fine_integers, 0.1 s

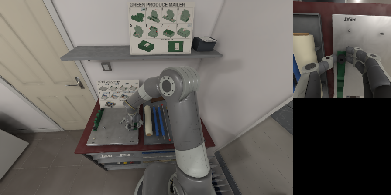R 438 309 68, 0 0 -100, -12 99 0, 27, tips 0 -28 176, 30 19 177, 0 23 178, -30 119 161. Base. Camera 22 165 816, 72 7 -69, 10 -99 0
43764,30939,6837,1850,-31335,51,2699,0,-2758,17580,3034,1880,17732,0,2271,17791,-3034,11947,16120,0,0,0

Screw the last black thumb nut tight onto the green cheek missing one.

43810,30980,6829,1533,-31345,-22,2247,0,-2319,17424,3034,1712,17668,0,2020,17686,-3034,12075,16035,-1,0,1
